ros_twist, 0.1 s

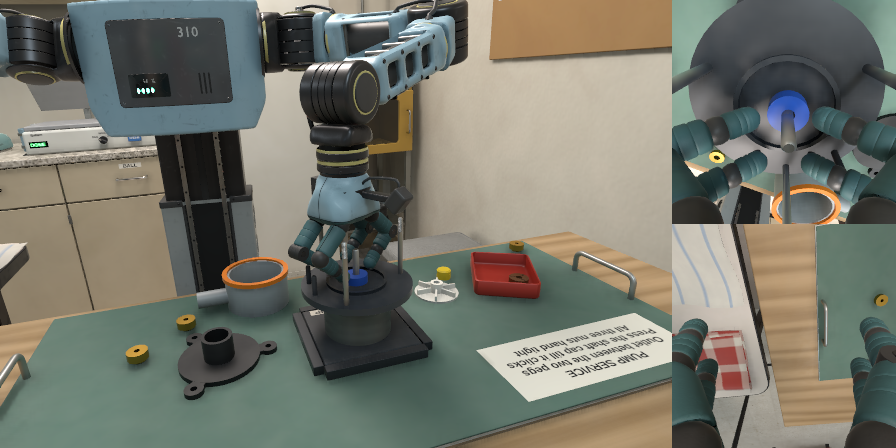R 470 -233 243, 0 0 -100, 0 100 0, 112, tips 19 -66 131, 19 66 131, -19 66 131, -19 -66 131. L 485 233 81, 1 0 -100, 60 -80 1, 32, tips 19 25 110, 19 -23 109, -19 -20 109, -19 20 107. Base. Camera 966 146 322, -93 15 -33, 17 98 -4

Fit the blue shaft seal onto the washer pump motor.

right_twist: {linear: {x: 0.000, y: 0.000, z: 0.000}, angular: {x: 0.00, y: 0.00, z: 0.00}}
right_gripper: {position: 0.112}
right_thumb: {thumb_x: 0.000, thumb_y: 0.000, thumb_z: 0.000}
right_index: {index_x: 0.000, index_y: 0.000, index_z: 0.000}
right_middle: {middle_x: 0.000, middle_y: 0.000, middle_z: 0.000}
right_ring: {ring_x: 0.000, ring_y: 0.000, ring_z: 0.000}
left_twist: {linear: {x: 0.000, y: 0.000, z: 0.000}, angular: {x: 0.00, y: 0.00, z: 0.00}}
left_gripper: {position: 0.031}
left_thumb: {thumb_x: 0.000, thumb_y: 0.000, thumb_z: 0.000}
left_index: {index_x: 0.000, index_y: 0.000, index_z: 0.000}
left_middle: {middle_x: 0.000, middle_y: 0.000, middle_z: 0.000}
left_ring: {ring_x: 0.000, ring_y: 0.014, ring_z: 0.002}
cmd_vel: {linear: {x: 0.000, y: 0.000}, angular: {z: 0.00}}
